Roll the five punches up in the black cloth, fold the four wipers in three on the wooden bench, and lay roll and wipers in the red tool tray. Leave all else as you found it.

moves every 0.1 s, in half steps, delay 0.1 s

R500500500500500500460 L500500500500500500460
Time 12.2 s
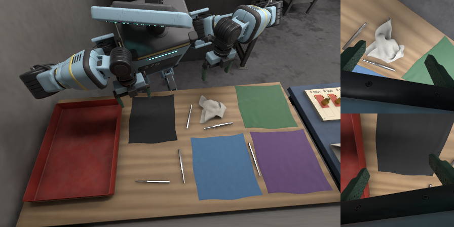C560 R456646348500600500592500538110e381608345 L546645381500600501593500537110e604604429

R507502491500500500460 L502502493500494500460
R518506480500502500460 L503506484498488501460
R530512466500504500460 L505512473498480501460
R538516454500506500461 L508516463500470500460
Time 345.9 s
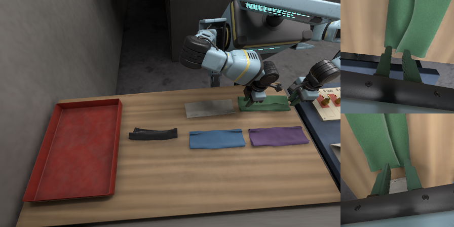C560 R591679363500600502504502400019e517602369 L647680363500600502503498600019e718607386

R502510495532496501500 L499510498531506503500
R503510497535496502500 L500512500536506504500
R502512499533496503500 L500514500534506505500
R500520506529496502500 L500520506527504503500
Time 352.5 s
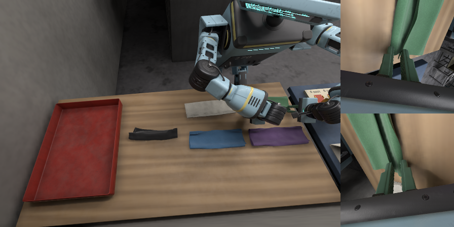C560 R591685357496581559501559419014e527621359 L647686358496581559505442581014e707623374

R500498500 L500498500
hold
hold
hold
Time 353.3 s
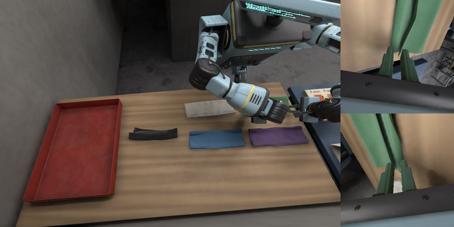C560 R591682356496583555501555416014e527620360 L647683356496584555504446584014e707621374

R502484499483502500500 L500484500484500497500
L500494500493500498500
hold
hold
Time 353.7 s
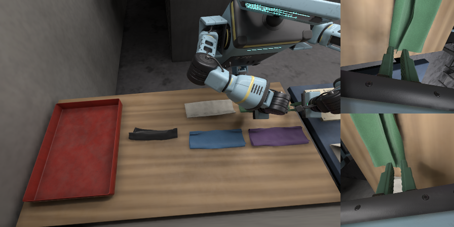C560 R591679356496589546501546411014e525615361 L647680356497589546503454589014e709617376

R498494507487500499530e489478510 L498494507487500500530e508478510
R499486513473500497500 L499488513476500498500
R500482517470500498500 L498484518470498498500
R500486517471502498500 L498486518470498498500
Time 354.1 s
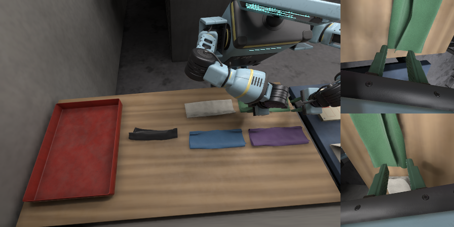C560 R591677357497594535501535406041e523611363 L647679358497594535503465594042e711613379

R499490520471502498500 L498490518471498496500
R498494524470500498500 L498496522471498496500
R499498526471500498500 L499500526474500499500
R499502526478500498500 L499500526477500500500
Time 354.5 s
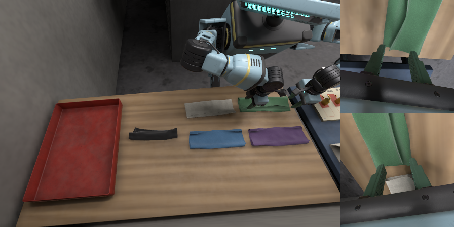C560 R591676362499599512501512401044e519604368 L646677363499599513501487599044e715606384

R499502522482500498500e491498505 L499502520482500498500
R499502515487500499500e492506501 L499502513487500499500
L498502507
R501500502
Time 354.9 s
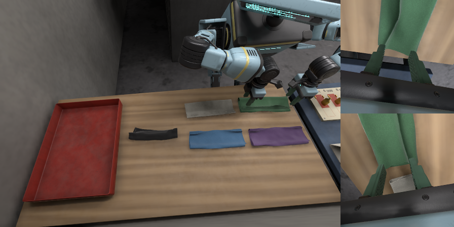C560 R591676366500600500501500400044e517602370 L646677366500600500501500600044e718603387

hold
hold
R501506502 L500506500
R501514502 L501512502
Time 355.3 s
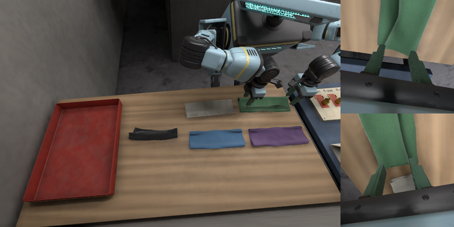C560 R591676366500600500500500400044e517602370 L646678367500600500501500600044e718603387

R499522503 L499520503
R500526504 L499524503e493502494
R500526504 L499526503
R501526502 L499526503
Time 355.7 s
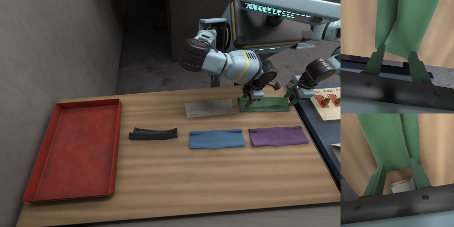C560 R591681367500600500501500400044e517604368 L646682367500600500501500600044e717604386

R501528504 L499526503
R500526504 L499524503
R499520503 L499520503
R501514502 L498512501500498500500
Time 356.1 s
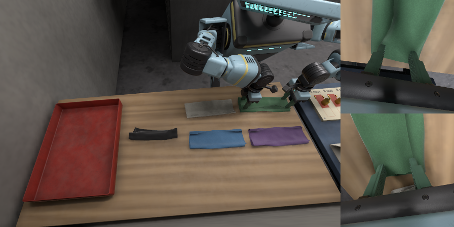C560 R591687368500600500501500400044e518607367 L645688368500600500501500600044e716606384

L500506500
R500506500
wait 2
R500506500500500500497 L500504500500500500497
hold
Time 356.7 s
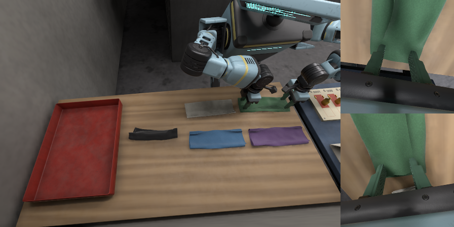C560 R591687368500600500500500400044e519607366 L645688368500600500500500600044e716607384

R500506500500500500497 L500506500500500500497
R499506498500500500497 L500506500500500500497
hold
R499506498499500498497 L500504500500500500497
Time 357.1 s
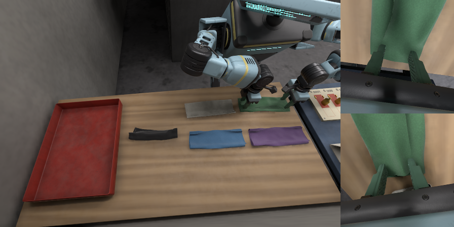C560 R591687368500600501501501400039e519607366 L645688368500600500500500600042e716607384

L500504500500500500497
R500506500498500501497
L501506497500500500497
R499506498500500500497
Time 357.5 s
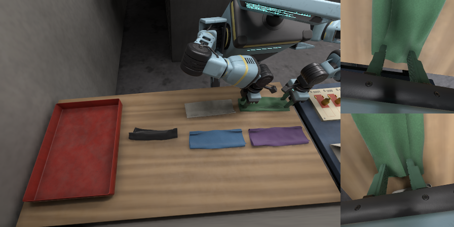C560 R591687368500600500501500400034e519607366 L645688368500600500500500600037e716607384

L502504499500500500497
R499506498500500500497
L499506498500500500497
R499506498500500500497
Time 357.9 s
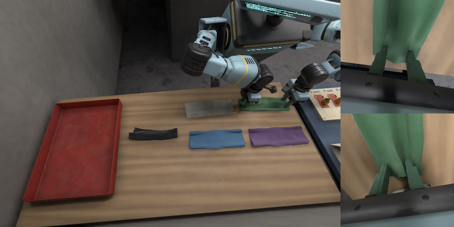C560 R591687368500600500500500400030e519607366 L645688368500600500500500600032e716607384

L502504499500500500497
R499506498498500501497
L499506498500500500497
R499506498500500500497
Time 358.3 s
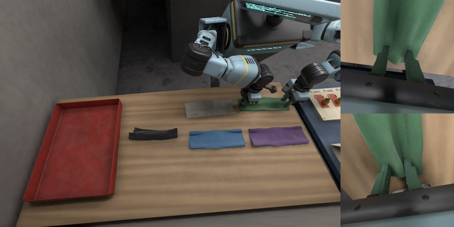C560 R591687368500600500500500400026e519607366 L645688368500600500500500600028e716607384

L502504499500500500497
R499506496499500498497
L501506497500500500497
R499506498500500500497
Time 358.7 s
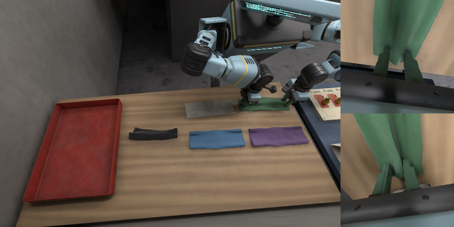C560 R591687368500600500500500400022e518607366 L645688368500600500500500600023e716607384

L500506500500502500497
R500506496498500501497
L500504500500500500497
R499506498500500500497
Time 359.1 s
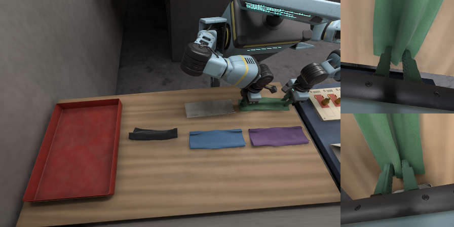C560 R591687368500600500500500400018e519607366 L645688368500600500501500600019e716607384

L501506497500500500497
R499506496500500500497
L502506499500500500497
R499506496498500501497
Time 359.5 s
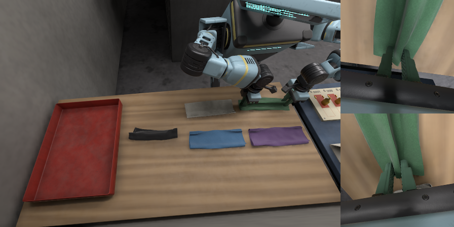C560 R591687368500600501500501400015e519607366 L645688368500600500500500600015e716607384

L499506498500500500497
R499506498500498500497
L500504500500500500497
R499506496500500500497
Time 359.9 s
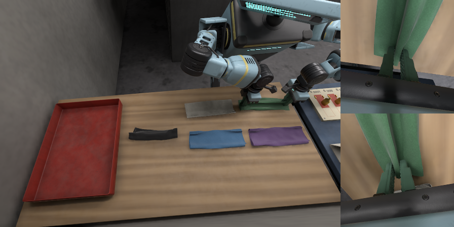C560 R591687368500600500501500400012e519607366 L645688368500600500500500600012e716607384

L501506497500500500497
hold
R499506498
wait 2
R499500498500500500497 L502498499500500500497
R499492498500500500497 L500492500
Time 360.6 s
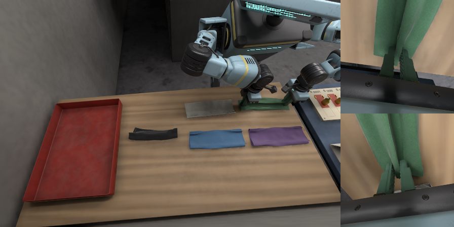C560 R591687368500600500501500400012e519607366 L645688368500600500500500600011e716607384

R499484498497500499497 L499484498500500500497
R499476498 L500476500
R500474500500500500500 L500474500500500500497
R500474500e499482509 L500474500e502482510
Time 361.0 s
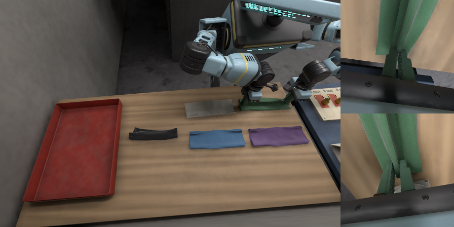C560 R591684368500600500501500400011e518606367 L645684368500600500500500600004e716606385

R500474500 L500474500
R500476500 L500474500
R500480500 L500480500
R499488498 L502488499500500500505
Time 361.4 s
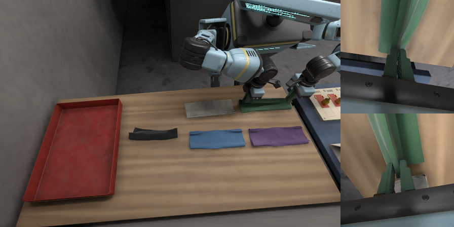C560 R591678368500600500501500400011e517603369 L645679368500600500500500600004e717602387

R500494500
hold
R500500500
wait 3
R500506500 L499504503
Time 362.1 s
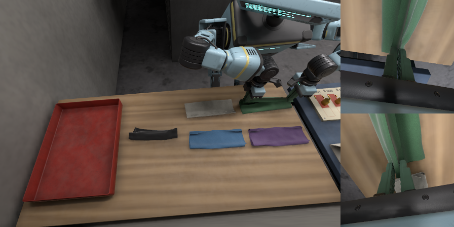C560 R591677368500600500501500400011e517602369 L645678368500600500500500600004e717602387

R500512500500498500500 L500510506502498499500
R500516500500496500500 L501516508502496499500
R500520500500496500500 L502520510500494500500
R500520500500494500500 L500522511500494500500
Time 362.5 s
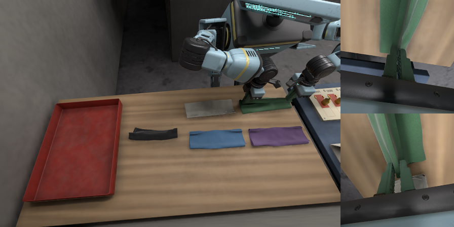C560 R591679368500600500502500400011e517603369 L645679369500600500499500600004e717603387

R500520500 L499522509500494500500
R500522500500496500500 L499520509
R500522500500496500500 L500520506500496500500
R500516500500496500500 L500516506500496500500
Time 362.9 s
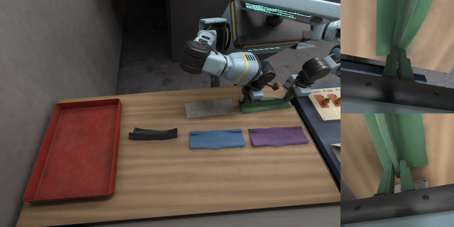C560 R591684368500600500505500400011e518606367 L645684371500600500495500600004e717604385

R499510498 L501512504e497498499
L501508502500498500500
hold
R500500500
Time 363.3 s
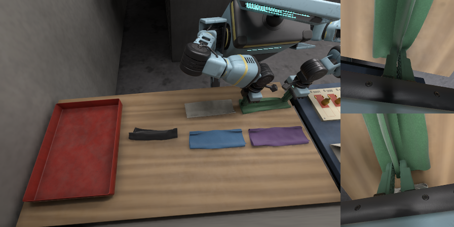C560 R591686368500600500507500400011e518607366 L645686372500600500492500600004e716604385

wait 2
R500502500 L504504499
L502504495
R500504500 L502506493
R500506500 L503508490
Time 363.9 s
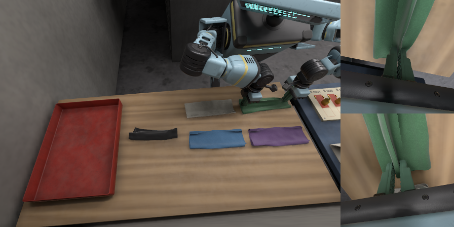C560 R591686368500600500507500400011e518607366 L645686371500600500492500600005e716605385

R500506500 L503508490
R499506498 L504508492
L502506495500500500505
L502506495
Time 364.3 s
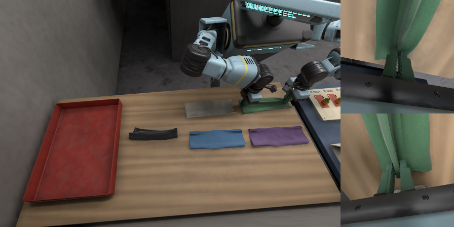C560 R591687368500600500507500400011e518608366 L645687370500600500492500600005e716605384

hold
R500504500
hold
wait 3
R500504489500500500519e504496500 L502508499500500500525
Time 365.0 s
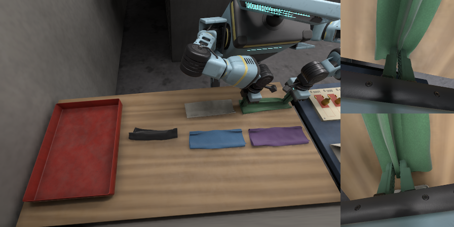C560 R591687368500600500507500400011e518608366 L645687369500600500492500600005e716606384

R502504482 L501510502
R501504487
hold
hold
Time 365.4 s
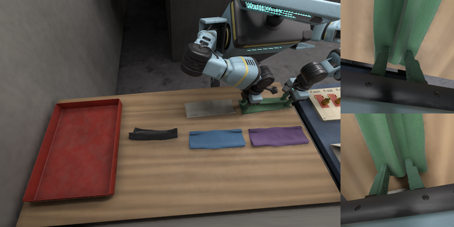C560 R591687365500600500507500400030e518608366 L645688370500600500492500600030e716606384

R499504498
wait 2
R500504489500500500522 L500504496500500500522
R500504483 L502504493
R500504487
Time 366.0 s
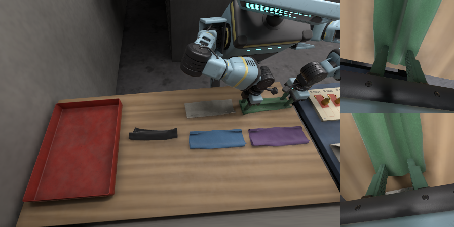C560 R591687364500600500507500400044e518608366 L645688369500600500492500600039e716606384

R500504494 L501504497
hold
hold
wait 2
R499504498500500500497 L502504499500500500497
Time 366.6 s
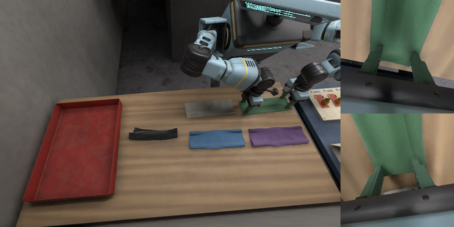C560 R591687363500600500507500400051e518608366 L645688369500600500492500600051e716606384

hold
R499504498500500500497 L499504498500500500497
L499504498500500500497
R499504498500500500497 L500504500500502500497
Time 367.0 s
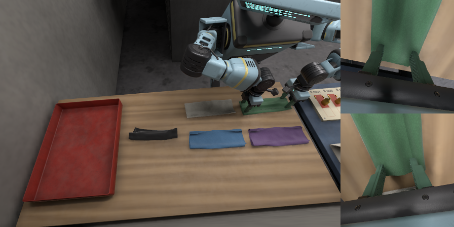C560 R591687363500600500507500400045e518608366 L645688369500600500492500600046e716606384

L502504499500502500497
R500504500500500500497 L502504499500500500497
L501504497500500500497
R500504500500500500497 L501504497500500500497
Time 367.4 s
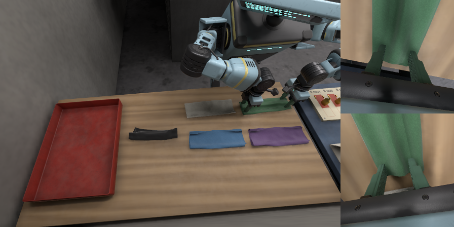C560 R591687363500600500507500400040e518608366 L645688369500600500493500600041e716606384

L500504500500500500497
R500504500500500500497 L500504500500500500497
L502504499500500500497
R499504498500500500497
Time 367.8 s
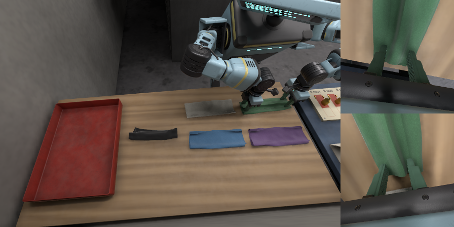C560 R591687363500600500507500400035e518608366 L645688369500600500493500600036e716606384

L501504497500500500497
R501504497500500500497
L500504500500500500497
R500504500500500500497
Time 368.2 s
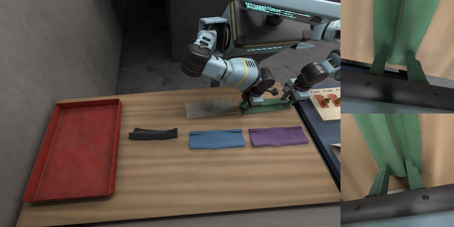C560 R591687363500600500507500400031e518608366 L645688369500600500492500600032e716606384

L501504497500500500497
R500504500500500500497
L499504498500500500497
R499504498500500500497
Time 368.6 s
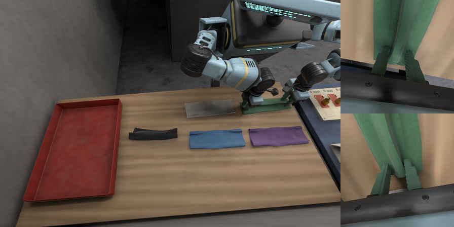C560 R591687363500600500507500400026e518608366 L645688369500600500492500600027e716606384

L501504497500500500497
R499504498500500500497
L502504499500500500497
R500504500500500500497
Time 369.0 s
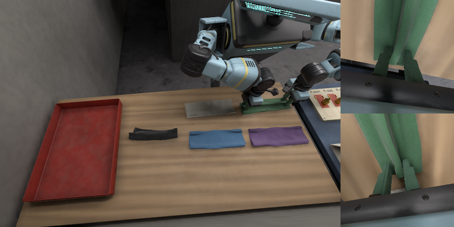C560 R591687363500600500507500400021e518608366 L645688369500600500492500600023e716606384

L501504497500500500497
R500504500500500500497
L501504497500500500497
R499504498500500500497
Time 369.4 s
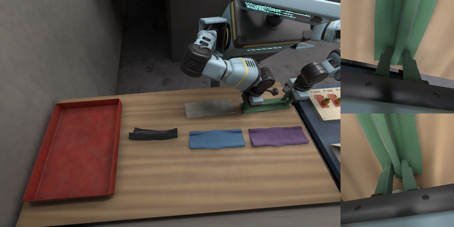C560 R591687363500600500507500400017e518608366 L645688369500600500492500600019e716606384

L502504499500500500497
R499504498500500500497
L499504498499500498497
R499504498500500500497
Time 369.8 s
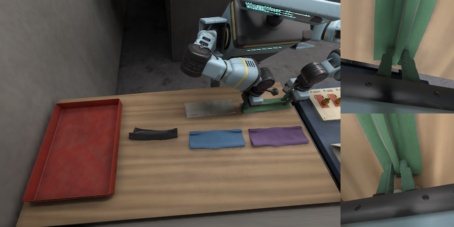C560 R591687363500600500507500400013e518608366 L645688369500600500492500600015e716607384

L501504497500500500497
R500504500500500500497
L502504499500500500497
hold
L502504499500500500497
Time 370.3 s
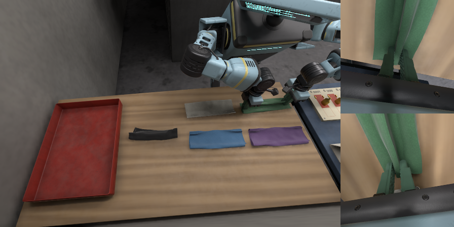C560 R591687363500600500507500400012e518608366 L645688369500600500492500600012e716606384

hold
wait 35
R499504498500500500494 L500504500500500500494
R499504498500500500494 L500504500500500500494
R500504500500500500495 L502504499502500499495
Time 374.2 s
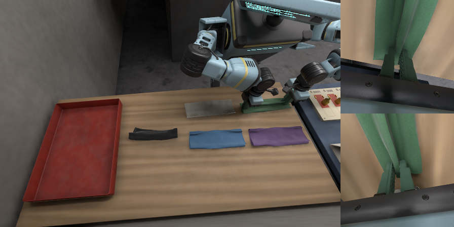C560 R591687363500600500507500400011e518608366 L645688369500600499492500600011e716606384

R500504500500500500495 L502504499502500499495
R500504500500500500495 L500504500500500500495
hold
hold
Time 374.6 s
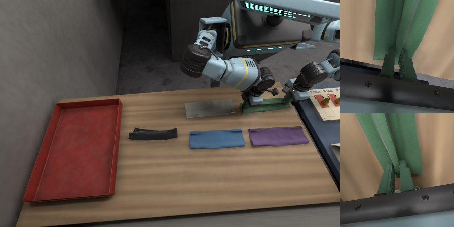C560 R591687363500600500507500400010e518608366 L645688369500600500492500600011e716606384

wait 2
R501504497500500500540 L501504497500502500540
R500504496500500500540 L501504497500502500540
R500504496500500500539 L501504497500500500538
L501504497
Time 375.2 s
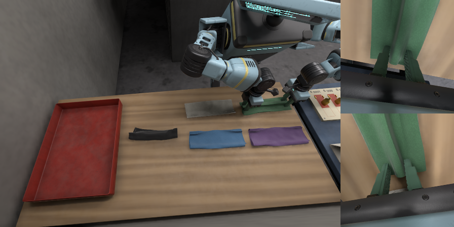C560 R591687363500600500507500400033e519608366 L645688369500600500493500600034e716606384

L501504497
R500504500
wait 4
R501478497 L500478500
R500458496 L500456500e503478514
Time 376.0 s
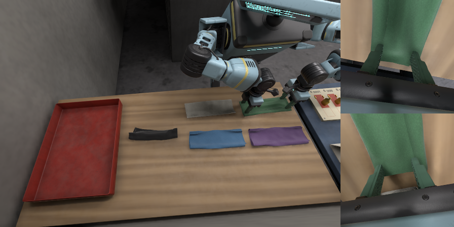C560 R591687362500600500507500400051e519608366 L645688368500600500493500600051e716607384

R501466497 L500466500e502480512
R500488500 L500488500e500492504
hold
hold
